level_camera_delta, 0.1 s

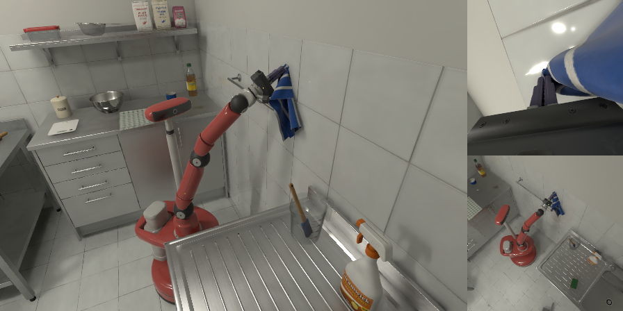R 184 265 1101, 81 -54 23, 52 84 15, 2. Camera 1641, -3 52 85, 100 5 0

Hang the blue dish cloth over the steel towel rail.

R482491549501490498499
